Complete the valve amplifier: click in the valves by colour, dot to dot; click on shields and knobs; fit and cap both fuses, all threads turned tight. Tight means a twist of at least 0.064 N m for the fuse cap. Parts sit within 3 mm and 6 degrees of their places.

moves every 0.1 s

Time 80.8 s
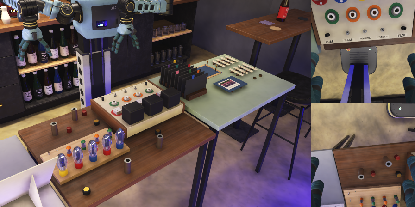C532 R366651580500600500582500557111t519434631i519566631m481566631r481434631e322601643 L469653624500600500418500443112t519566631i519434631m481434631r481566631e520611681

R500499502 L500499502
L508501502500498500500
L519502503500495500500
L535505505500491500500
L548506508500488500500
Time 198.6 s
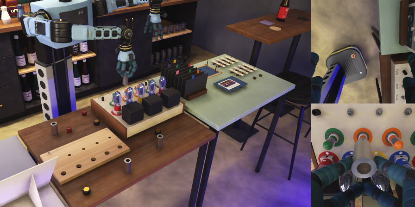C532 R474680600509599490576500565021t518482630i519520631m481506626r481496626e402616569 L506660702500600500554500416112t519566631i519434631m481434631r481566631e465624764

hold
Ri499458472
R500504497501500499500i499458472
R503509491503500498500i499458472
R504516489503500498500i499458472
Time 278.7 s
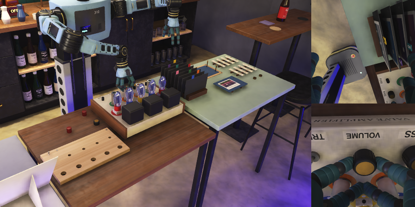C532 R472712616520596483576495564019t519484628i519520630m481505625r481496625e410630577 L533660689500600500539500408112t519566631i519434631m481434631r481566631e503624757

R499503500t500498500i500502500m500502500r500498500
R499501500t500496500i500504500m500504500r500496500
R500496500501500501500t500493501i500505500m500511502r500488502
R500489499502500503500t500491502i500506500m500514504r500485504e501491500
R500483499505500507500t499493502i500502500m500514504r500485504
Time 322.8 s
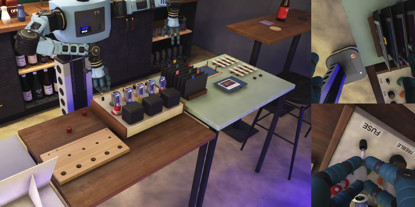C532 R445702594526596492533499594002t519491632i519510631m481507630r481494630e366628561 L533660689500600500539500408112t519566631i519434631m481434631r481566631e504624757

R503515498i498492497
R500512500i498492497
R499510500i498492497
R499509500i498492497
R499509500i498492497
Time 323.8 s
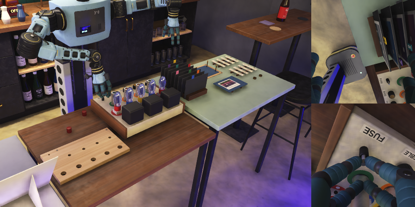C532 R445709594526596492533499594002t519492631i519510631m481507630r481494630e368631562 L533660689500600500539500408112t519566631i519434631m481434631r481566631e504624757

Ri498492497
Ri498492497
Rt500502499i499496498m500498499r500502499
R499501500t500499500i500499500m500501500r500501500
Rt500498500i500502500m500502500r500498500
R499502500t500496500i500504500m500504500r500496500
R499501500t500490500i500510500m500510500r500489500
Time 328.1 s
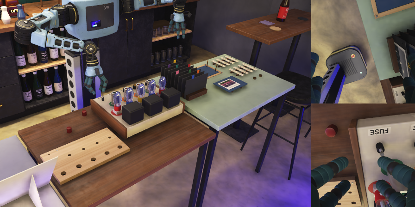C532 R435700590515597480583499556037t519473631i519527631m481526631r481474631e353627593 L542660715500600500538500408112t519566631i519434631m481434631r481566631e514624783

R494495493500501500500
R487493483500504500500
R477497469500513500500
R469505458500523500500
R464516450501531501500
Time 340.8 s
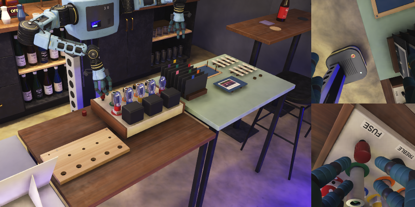C532 R445704595528596496516500599030t519477631i519523631m481522631r481478631e357628591 L542660715500600500538500408112t519566631i519434631m481434631r481566631e514625783

R499504508499429502500
R498506508499430504500e519498494
R497507508498439504500
R497506506498451503500
R497504504498469502500
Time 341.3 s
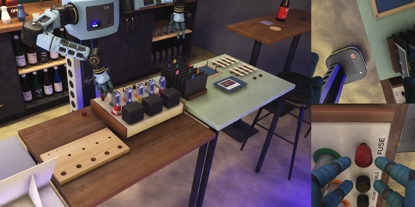C532 R445707599517597517430500571030t519477631i519523631m481522631r481478631e363628590 L543660715500600500538500408112t519566631i519434631m481434631r481566631e514624783

R498501502
hold
hold
hold
R499500501t500506500i500495501m500495501r500505501
R498501501t500512500i500489501m500489501r500511501
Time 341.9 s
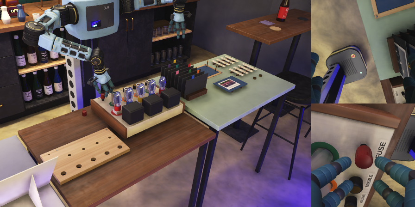C532 R444707599513597518421500561028t519478631i519522631m481522631r481478631e364628590 L543660715500600500538500408112t519566631i519434631m481434631r481566631e514624783

R498502501i500489500m500489500r500511500
Rt500504499i500494498m500494498r500506498
R499502501t500516491i500474486m500478487r500522487
R499502500500502500500t500528482i500459471m500465473r500536473
R500501499500513500500t500533478i500454463m500463468r500537467
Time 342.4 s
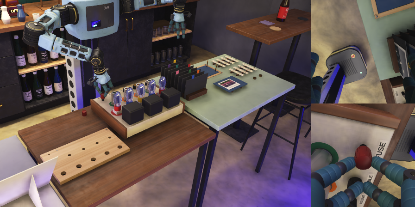C532 R444708599514597518421500561016t518484630i519517631m481505626r481495627e364628590 L543660715500600500538500408112t519566631i519434631m481434631r481566631e514624783

R501500498500527500500m500468472r500533471
R501500496500545500500t500533480i500453462m500467472r500534471
R502499494500559500500e492499502
R501499493500567500500e495498501
R500499492499571500500e499498500
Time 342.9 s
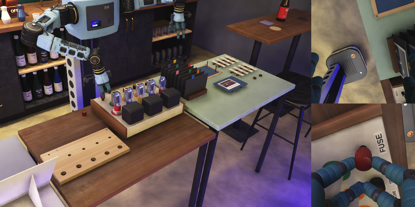C532 R445708597521598506474499596015t518485630i519516631m481505626r481496626e362628590 L543660715500600500538500408112t519566631i519434631m481434631r481566631e514624784

R498499492499572500500e502499499
R496499492499572499500
R495499493499572499500
R493499494499573500500
R492499496500573500500e518503496
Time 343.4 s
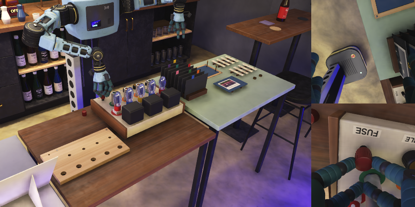C532 R444708592516598484571500570015t518485630i519516631m481505626r481496626e364630590 L542660715500600500538500408112t519566631i519434631m481434631r481566631e514624783

R491499497500572500500
R491499499499572500500
R491499501499572501500
R491499503499572501500e520505498
R492499504500572500500e518505499
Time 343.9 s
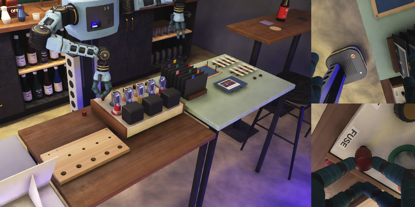C532 R440708592494597479596500472014t518485630i519516631m481505626r481496626e372632589 L542660715500600500538500408112t519566631i519434631m481434631r481566631e514625783

R492499506500572500500e515506500
R494499507500573500500e511507500
R495499508500573500500e508505500
R497499509500572500500
R499499509500572500500
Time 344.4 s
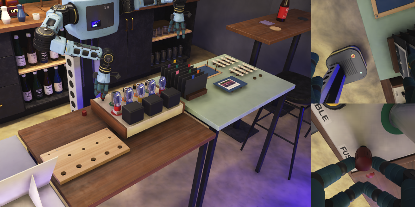C532 R437708595478598495523500403014t518485630i519516631m481505626r481496626e376634589 L543660715500600500538500408112t519566631i519434631m481434631r481566631e514624783

R501499509501572500500
R502499508501572500500
R504499507500571500500e490502501
R504499506500562500500
R504499504500549500500
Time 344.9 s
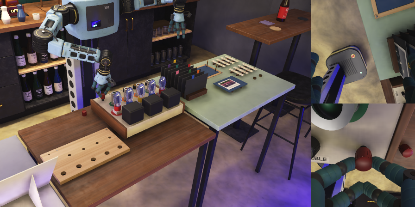C532 R438708599484597516428499430014t518485630i519516631m481505626r481496626e373636589 L543660715500600500538500408112t519566631i519434631m481434631r481566631e514624783

R502499502500531500500
hold
hold
R499499500500501499500
hold
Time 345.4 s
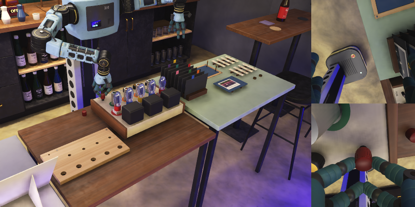C532 R439708600488597520412499452014t518485630i519516631m481505626r481496626e371637590 L543660715500600500538500408112t519566631i519434631m481434631r481566631e514624783

hold
R498499500t500518492i500472485m500481488r500519488
R498500501500500500500t500501500i500501500m500499500r500499500
R498499501t500498500i500502500m500502500r500498500
R498498500500498500500t500496500i500504500m500504500r500496500
R497495499502487501500t500495500i500505500m500509501r500491501
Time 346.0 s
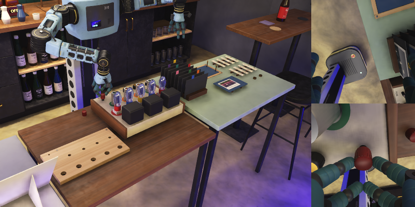C532 R439708600488597520413499452021t518482630i519519631m481507627r481492627e371636590 L543660715500600500538500408112t519566631i519434631m481434631r481566631e514624783

R497492497503473501500t500494500i500505500m500511503r500489503
R496490496504456503500i500503500m500511503r500489503
R496490495504442504500t500499501i500501500m500509503r500492503e521495498
R496493493502434504500m500506502r500494502e521492498
R497496492501430502500
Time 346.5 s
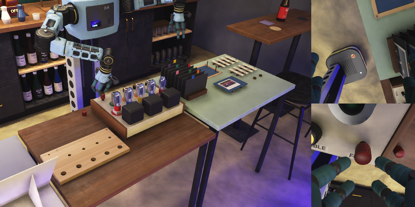C532 R438705597474596511459500409030t518477631i519523631m481520630r481479631e377635589 L543660715500600500538500408112t519566631i519434631m481434631r481566631e514624783

R498498492500429501500m500502501
R499499493500429501500
R501499493500429500500m500501500e498492499
R502500493500429500500m500501500e493490499
R504500494500429500500
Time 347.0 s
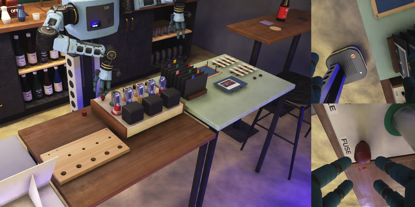C532 R438705593477596483558500419029t518477631i519523631m481523631r481478631e378632589 L543660715500600500538500408112t519566631i519434631m481434631r481566631e514624783

R505500495500429500500
R506499497500429500500
R506499499500429500500e475493502
R507499500500429500500e474492503
R507500502500429500500e472493504
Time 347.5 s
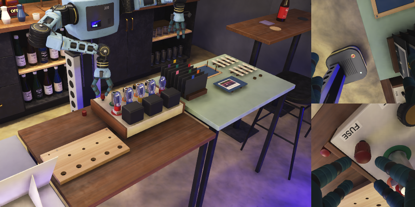C532 R441704592500596471600500500029t518477631i519523631m481523631r481478631e369629589 L543660715500600500538500408112t519566631i519434631m481434631r481566631e514624783

R506500504500429500500e472494505
R506499505499429500500
R504499506499428500500
R503500507500428499500
R502500507500429500500
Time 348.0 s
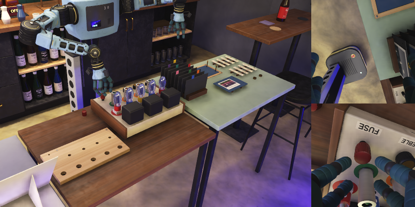C532 R445705594526596488541500591029t518477631i519523631m481523631r481478631e358628591 L543660715500600500538500408112t519566631i519434631m481434631r481566631e514624783

R501501508500429500500
R500503508499429502500e508497497
R498506508499430504500e517498495
R498507507498439504500e520498494
R497506506498451503500
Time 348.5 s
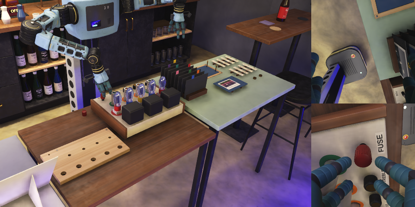C532 R445706598522597512452500588029t518477631i519523631m481523631r481478631e361627590 L542660715500600500538500408112t519566631i519434631m481434631r481566631e514624783

R498504505499469502500
R498501503499484501500
hold
hold
hold
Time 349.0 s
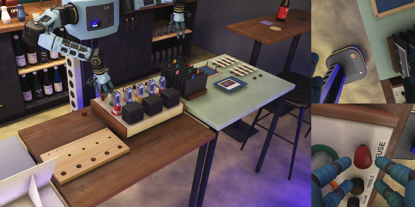C532 R444708599514597517424500565029t518477631i519523631m481523631r481478631e364627590 L543660715500600500538500408112t519566631i519434631m481434631r481566631e514624783

hold
R499500500t500512500i500489500m500488500r500512500
R499501500
Rt500506500i500489500r500507500
R498502501t500500499i500500499r500505500
Rt500516493i500478490m500483491r500518491
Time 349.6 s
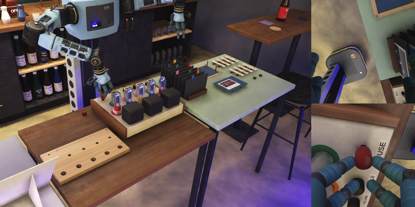C532 R444708599514597517424500565019t518483632i519518632m481512631r481487631e364627590 L543660715500600500538500408112t519566631i519434631m481434631r481566631e514624783

R499501500500502500500t500529484i500462476m500467478r500534477
R500500499500513500500t500538476i500453462m500460464r500541463
R501499498500527500500t500536476i500453461m500464467r500536466
R501499496500545500500t500535477r500536467
R501498494500559500500e495497501
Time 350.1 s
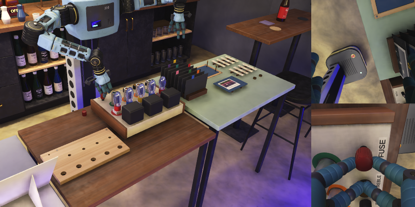C532 R445709598518598513443500582014t518486630i519516631m481505627r481496627e363628590 L543660715500600500538500408112t519566631i519434631m481434631r481566631e514624783

R500498493500567500500
R499498492500570500500
R497498492500572500500
R496498493499572500500
R494498494499572500500e512501497
